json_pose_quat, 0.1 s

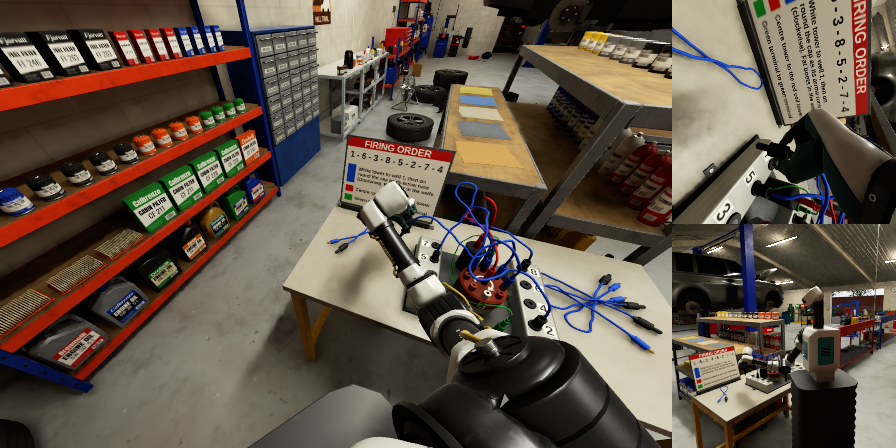R 447 -545 181, -33 -39 -86, 82 -57 -6, 7, tips 15 32 123, 16 62 125, 7 45 63, -10 42 56, -22 42 51. Base. Head -30 42. Camera 65 -47 725, 64 -37 -67, -50 -87 0
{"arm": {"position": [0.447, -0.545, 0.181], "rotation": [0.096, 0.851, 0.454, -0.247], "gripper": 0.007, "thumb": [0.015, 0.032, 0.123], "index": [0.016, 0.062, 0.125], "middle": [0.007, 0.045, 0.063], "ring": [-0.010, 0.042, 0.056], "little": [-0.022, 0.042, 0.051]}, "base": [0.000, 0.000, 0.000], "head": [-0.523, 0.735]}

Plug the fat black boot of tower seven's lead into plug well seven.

{"arm": {"position": [0.433, -0.594, 0.191], "rotation": [0.128, 0.848, 0.422, -0.294], "gripper": 0.000, "thumb": [0.021, 0.072, 0.101], "index": [0.024, 0.019, 0.099], "ring": [-0.011, 0.042, 0.056], "little": [-0.022, 0.042, 0.050]}}
